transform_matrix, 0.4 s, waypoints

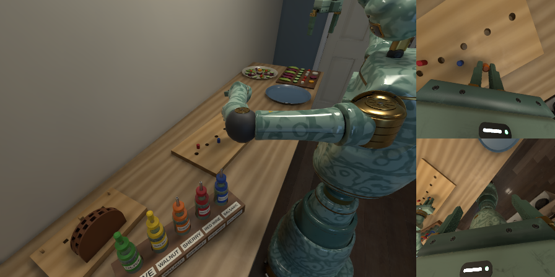R 310 -302 461, 0 0 -100, -56 -83 0, 110. L 513 93 103, 24 -22 -95, -69 -72 -1, 15. Base. Camera 131 814 653, 47 -64 -61, -82 -58 -2
right matrix: 0.828 -0.560 0.001 0.310 -0.560 -0.828 0.003 -0.302 -0.001 -0.003 -1.000 0.461; gripper: 0.110
left matrix: 0.683 -0.691 0.236 0.513 -0.656 -0.722 -0.217 0.093 0.321 -0.006 -0.947 0.103; gripper: 0.015
base: 0.000 0.000 0.000

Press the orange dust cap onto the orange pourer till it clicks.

right matrix: 0.828 -0.560 0.001 0.310 -0.560 -0.828 0.002 -0.302 -0.001 -0.003 -1.000 0.461
left matrix: 0.685 -0.691 0.231 0.492 -0.657 -0.723 -0.215 0.191 0.315 -0.005 -0.949 0.133; gripper: 0.000
